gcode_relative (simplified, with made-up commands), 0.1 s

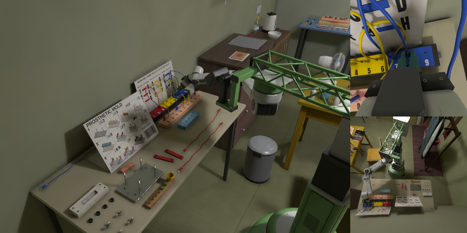R 1094 -102 80, 62 18 -76, 28 -96 1, 11. Base. Camera -275 1103 1086, 63 -53 -57, -65 -76 -1

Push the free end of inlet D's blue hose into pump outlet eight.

G91 G1 X0.1 Y0.0 Z-2.8 A0.0 B0.0 C0.0 S0.1
